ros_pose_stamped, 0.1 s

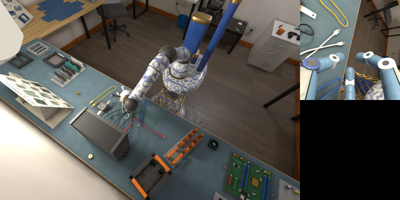R 486 -258 155, -53 -56 -64, -85 27 46, 25, tips 0 -21 147, 17 10 146, -18 10 147. Base. Camera 915 93 953, -49 -18 -85, -44 89 7
pose: {position: {x: 0.4859, y: -0.2577, z: 0.1546}, orientation: {x: 0.604, y: -0.676, z: 0.035, w: 0.422}}
gripper: {position: 0.0250}
thumb: {thumb_x: 0.0000, thumb_y: -0.0205, thumb_z: 0.1466}
index: {index_x: 0.0174, index_y: 0.0103, index_z: 0.1464}
middle: {middle_x: -0.0180, middle_y: 0.0103, middle_z: 0.1467}
base: {forward: 0.0000, left: 0.0000, turn_left: 0.000}

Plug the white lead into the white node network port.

pose: {position: {x: 0.4678, y: -0.2820, z: 0.1191}, orientation: {x: 0.513, y: -0.753, z: 0.001, w: 0.413}}
gripper: {position: 0.0251}
thumb: {thumb_x: 0.0000, thumb_y: -0.0210, thumb_z: 0.1465}
index: {index_x: 0.0175, index_y: 0.0103, index_z: 0.1463}
middle: {middle_x: -0.0174, middle_y: 0.0107, middle_z: 0.1467}
base: {forward: 0.0001, left: 0.0000, turn_left: 0.000}
